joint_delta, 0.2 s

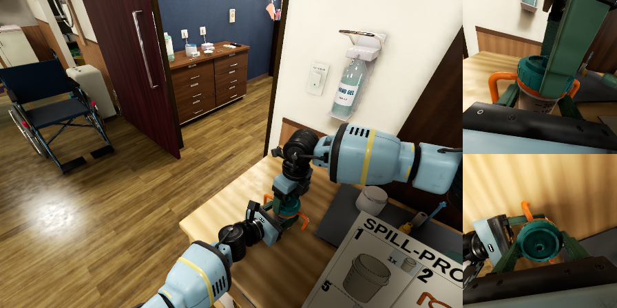R joints 99 39 -97 87 -96 77 17, 532 -235 107, 0 0 -100, 52 -86 0, 80. L joints 51 -13 -52 46 -52 16 -111, 534 -239 62, 46 -88 -11, -89 -46 1, 65. Torso joints 472. Base. Camera 154 -12 623, 77 -11 -63, -14 -99 0

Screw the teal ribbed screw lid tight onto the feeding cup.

R502497498495506501787494 L499501502503500500497490 B500500500
